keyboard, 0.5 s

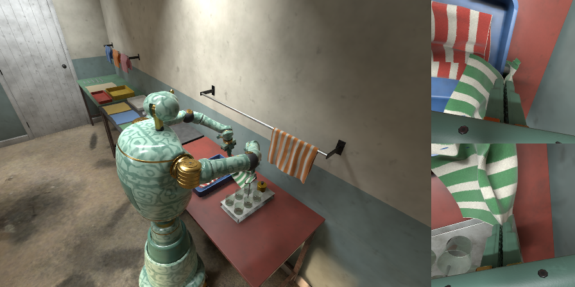R 270 952 1126, 13 99 10, 77 -17 62, 2. L 120 952 1314, 13 98 12, 77 -17 61, 2. Base. Camera 1084, 1 55 84, 100 -2 0

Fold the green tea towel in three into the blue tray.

R> r4 z3 L> a1 r4 x2
